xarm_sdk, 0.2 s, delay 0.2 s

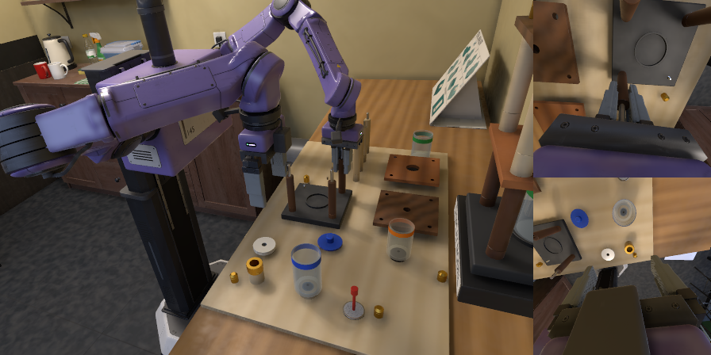R 447 -268 263, 0 0 -100, 0 -100 0, 94. L 511 57 119, 0 0 -100, -99 11 0, 19. Base. Camera 696 -769 627, -38 76 -53, 92 39 -10
right.set_servo_cartesian([447.2, -268.4, 263.4, -179.9, 0.0, 0.1])
right.set_gripper_position(850)
left.set_servo_cartesian([510.5, 56.6, 119.2, -179.8, 0.1, -96.5])
left.set_gripper_position(171)
base.move(0.0, 0.0, 0.0)

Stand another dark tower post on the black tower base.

right.set_servo_cartesian([447.0, -268.5, 263.5, -179.9, 0.0, 0.1])
left.set_servo_cartesian([510.6, 56.5, 115.7, -179.8, 0.1, -109.0])
left.set_gripper_position(0)
